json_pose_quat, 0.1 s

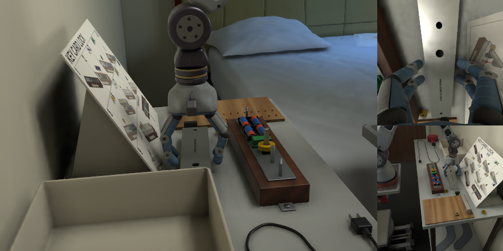R 791 -18 831, 0 0 -100, 100 -9 0, 66, tips 19 -41 147, 18 41 147, -18 42 147, -18 -42 147. Camera 855 799 1205, -6 -93 -36, -99 9 -5
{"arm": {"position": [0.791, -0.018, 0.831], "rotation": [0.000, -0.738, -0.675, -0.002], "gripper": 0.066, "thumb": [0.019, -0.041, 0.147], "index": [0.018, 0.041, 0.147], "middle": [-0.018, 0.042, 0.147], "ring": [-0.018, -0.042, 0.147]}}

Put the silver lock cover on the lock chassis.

{"arm": {"position": [0.791, -0.018, 0.827], "gripper": 0.054, "thumb": [0.019, -0.034, 0.147], "index": [0.018, 0.035, 0.147], "middle": [-0.018, 0.032, 0.147], "ring": [-0.018, -0.031, 0.147]}}
